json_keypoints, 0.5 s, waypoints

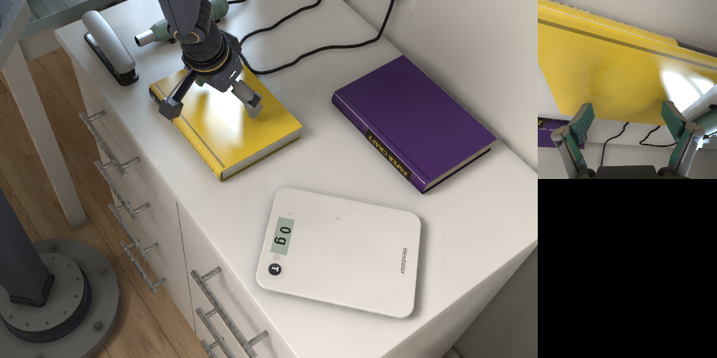R 456 113 47, 16 29 -94, -89 46 0, 96. Camera 594 -551 817, -5 56 -83, 99 16 4
{"arm": {"points": [436.5, 77.6, 159.8, 506.9, 85.8, 46.9, 404.2, 139.8, 46.4]}}

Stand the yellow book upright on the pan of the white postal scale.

{"arm": {"points": [436.6, 78.7, 147.3, 507.2, 89.1, 34.8, 403.7, 141.3, 34.4]}}
